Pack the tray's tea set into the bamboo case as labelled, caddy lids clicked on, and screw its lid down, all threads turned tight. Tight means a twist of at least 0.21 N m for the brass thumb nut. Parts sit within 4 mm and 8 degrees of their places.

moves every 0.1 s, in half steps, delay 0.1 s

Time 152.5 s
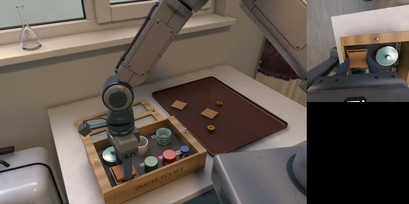C533 R481630364499599489456510589053e539506382

R500504500514500497500
R500508500510500497500
R500514500505500498500
R500522500
R500524500
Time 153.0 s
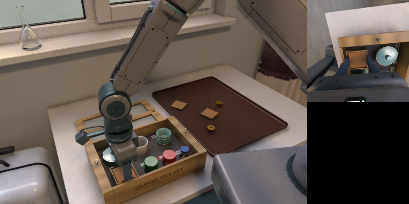C533 R480633364502600498456503590053e535505375

R500516500
hold
hold
R500500500498500499510
R500500500498500499504
hold
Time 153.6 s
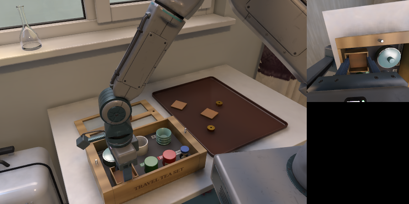C533 R480636364502600497456503590059e533508375

hold
R500498500
R500492500
R500486500e509494504
R500484500e511492504
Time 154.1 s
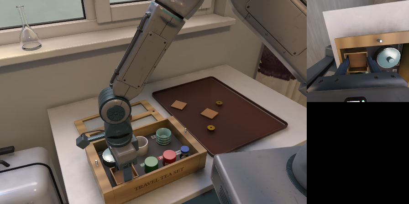C533 R480635364502600497456504590057e533507376

R500484500e508492501
Re505494498
R501496498
R502500501
hold
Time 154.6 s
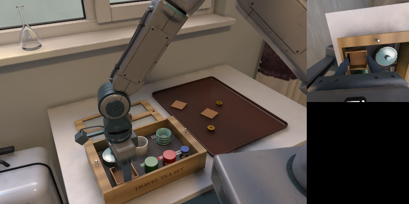C533 R480632363502600497456504590057e535506376

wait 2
R500488500
R501472503
R506452513502498501500
R514444529502496501511
R529454558500490500500
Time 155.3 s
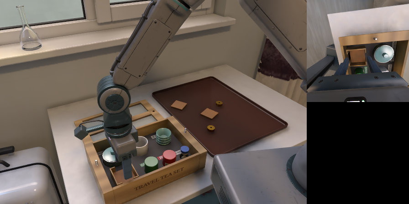C533 R481627365502600497456503590057e538503376

R540474584500486500500
R545494599500484500500
R547502600499484502500
R547508600499484502500
R547508602502486501500
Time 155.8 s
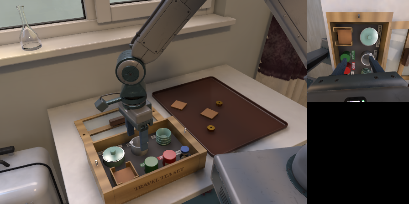C533 R491621385501600497445503584068e551499385

R545508601502486501500
R547508600502484501500
R547508600502484501500
R545508599502484501500
R545508599502484501500
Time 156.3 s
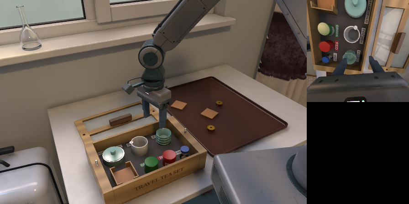C533 R503623412501600498434502575068e563502397

R547508600500484500500
R547506602500484500500
R547508602502484501500
R547508602502486501500
R547508600502486501500
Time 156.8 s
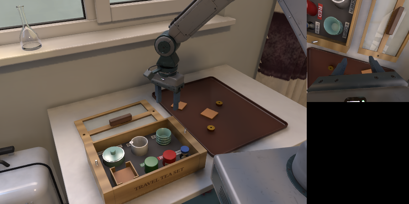C533 R515625438501600499424501565068e574509408

R545514599501484503500
R543522594502484501500e538550540
R537540581502488501500e525556540
R528558560502492501500
R515558534
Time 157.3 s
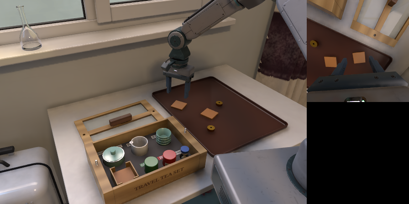C533 R527630463500600500416500554068e584521418

R504548512
R498528499
R499516497
hold
R500502500
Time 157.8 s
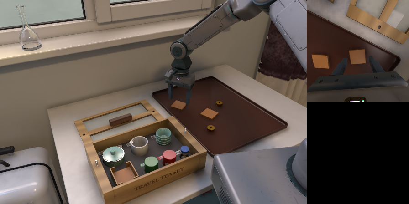C533 R529641467500600500415500553068e583528422

hold
R500500500
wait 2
R500510500500498500500
R501518498
R501522498
R501518498
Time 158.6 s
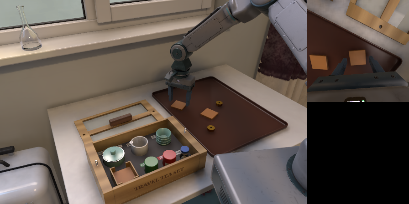C533 R529643467500600500415500552068e583530423

R500512500
hold
hold
R500498500500500500477
hold
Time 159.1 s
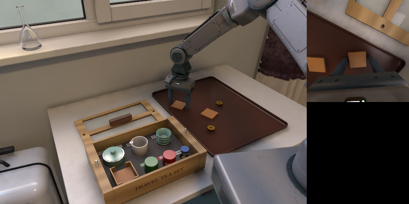C533 R529646467500600500415500552068e582531423

R500500500
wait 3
R500486500
R501470498
R498444495
R493426484500502500500
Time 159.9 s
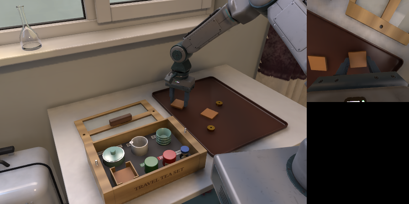C533 R529643467500600500415500552053e583529423

R479428455497508501500
R467446423494512500500
R456466402494514500500
R450480395494516500500
R451488393492516499500
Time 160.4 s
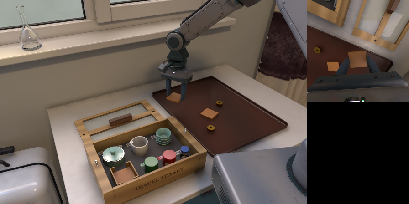C533 R522628453499600498419501558053e581515415

R451492393492516499500
R453492394494516500500
R453490394493516502500
R453490394491516501500
R453490394492516499500e466484472
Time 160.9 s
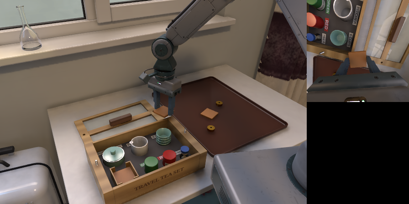C533 R509625425499600492428504569053e571507406

R451492393494516500500
R451490393494516500500
R453490394492516499500
R453492394493516497500
R450492395494516498500
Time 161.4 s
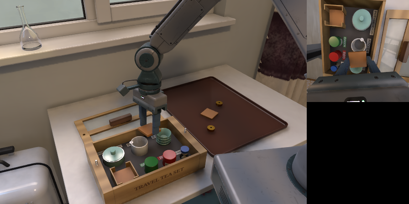C533 R497623397498599486439510579053e561503398

R450490395494516500500
R453492398492516499500
R459496405492514499500
R467504425494510498500
R476508450496508499500
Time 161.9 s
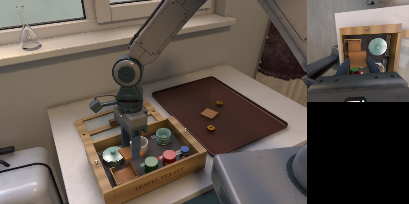C533 R484621370497598481451515586053e549502388

R488508476
R495506490
hold
R500502500
hold
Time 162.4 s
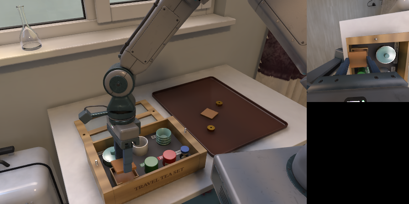C533 R481623363497598479455517587053e545504385

hold
hold
R500512500
R500522500502502501500
R500526500
R502520501
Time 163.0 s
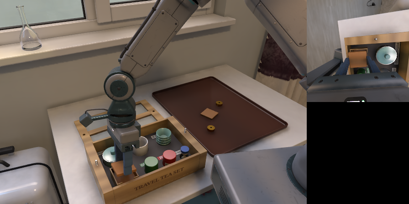C533 R481626363497598480455516588053e543505385

R501514503
R500508504
R500506504503500499500
R499504502
R500506500507500498500
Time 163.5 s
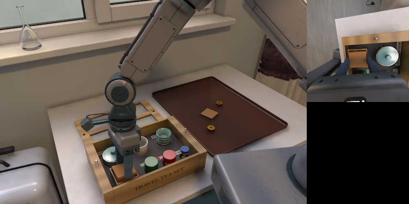C533 R481629364497598481455516588053e542506385

R500506500511500498500
R500506500516500498500
R500504500516500498500
R500504500513500499500
R500504500513500499500
